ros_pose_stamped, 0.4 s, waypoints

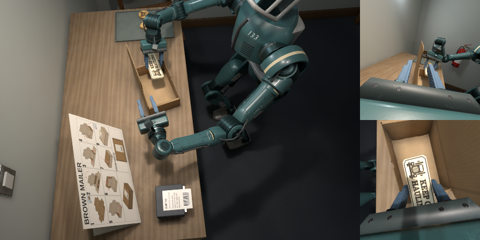R 504 -97 970, 18 35 -92, 98 -1 19, 57. L 604 156 1113, 0 -100 0, -100 0 -1, 39. Base. Camera 647 688 2083, -13 -39 -91, -94 33 0
right_pose: {position: {x: 0.5042, y: -0.0972, z: 0.9696}, orientation: {x: -0.683, y: -0.701, z: -0.194, w: 0.060}}
right_gripper: {position: 0.0573}
left_pose: {position: {x: 0.6035, y: 0.1559, z: 1.1132}, orientation: {x: 0.499, y: -0.501, z: 0.502, w: 0.497}}
left_gripper: {position: 0.0391}
base: {forward: 0.0000, left: 0.0000, turn_left: 0.000}

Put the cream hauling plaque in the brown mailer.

right_pose: {position: {x: 0.5041, y: -0.0479, z: 0.9658}, orientation: {x: -0.684, y: -0.702, z: -0.185, w: 0.070}}
right_gripper: {position: 0.0501}
left_pose: {position: {x: 0.6030, y: 0.1558, z: 1.1135}, orientation: {x: 0.499, y: -0.501, z: 0.502, w: 0.497}}
base: {forward: -0.0001, left: 0.0004, turn_left: 0.000}
